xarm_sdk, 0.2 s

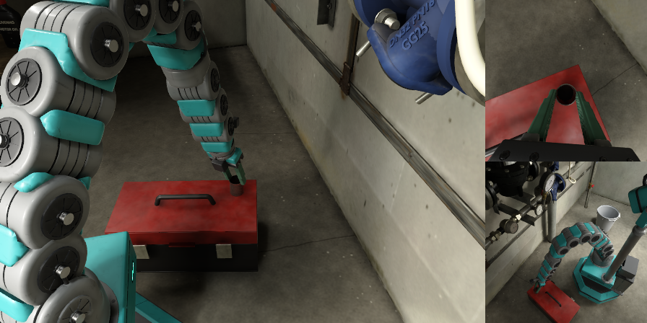R 404 439 232, 22 26 -94, 77 -64 0, 36. Camera 292 -358 926, 13 77 -62, 98 -20 -4
arm.set_servo_cartesian([404.2, 438.6, 232.0, 179.9, -20.2, 50.1])
arm.set_gripper_position(381)

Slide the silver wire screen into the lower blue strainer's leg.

arm.set_servo_cartesian([404.4, 438.8, 252.0, 179.9, -20.2, 50.1])
arm.set_gripper_position(0)
